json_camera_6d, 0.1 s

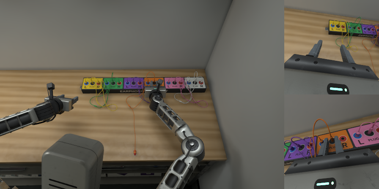R 70 -66 1161, 0 -54 84, 100 1 0, 20. L -353 17 979, 11 -23 97, 99 14 -8, 60. Base. Camera 977, 1 -57 -82
{"right": {"position": [0.070, -0.066, 1.161], "rotation": [0.008, -0.845, -0.535, 1.000, 0.006, 0.005], "gripper": 0.020}, "left": {"position": [-0.353, 0.017, 0.979], "rotation": [0.112, -0.963, -0.245, 0.987, 0.136, -0.082], "gripper": 0.060}, "base": [0.000, 0.000, 0.000]}

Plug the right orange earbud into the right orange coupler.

{"right": {"position": [0.070, -0.052, 1.139], "rotation": [0.003, -0.882, -0.471, 1.000, 0.003, 0.002], "gripper": 0.020}, "left": {"position": [-0.353, 0.017, 0.979], "rotation": [0.112, -0.963, -0.245, 0.987, 0.136, -0.082], "gripper": 0.060}, "base": [0.000, 0.000, 0.000]}
